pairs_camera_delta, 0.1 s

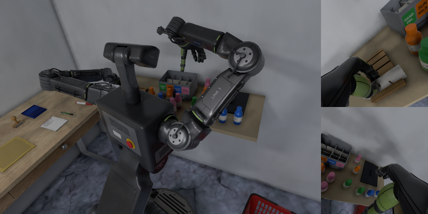R 137 -198 955, 10 79 60, 66 -51 55, 96, tips 15 -12 123, 21 106 124, 4 106 125, -13 107 122, -28 104 102. L -219 -96 1365, 13 76 63, -46 61 -65, 5, tips 15 -37 125, 24 -57 126, 7 -58 125, -10 -40 66, -21 -39 59. Base. Camera 797, -10 -79 -60

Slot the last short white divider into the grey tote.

R: position x=+0 y=+0 z=+0 | L: position x=+0 y=+0 z=-1 rotation rx=+0.1 ry=+0.0 rz=+0.0 grip=-5 thumb thumb_x=+0 thumb_y=-6 thumb_z=-1 index index_x=+0 index_y=+6 index_z=-1 middle middle_x=+0 middle_y=+5 middle_z=+0 ring ring_x=+0 ring_y=+0 ring_z=+0 little little_x=+0 little_y=+0 little_z=+0 | base forward=+0 left=+0 turn_left=+0.0
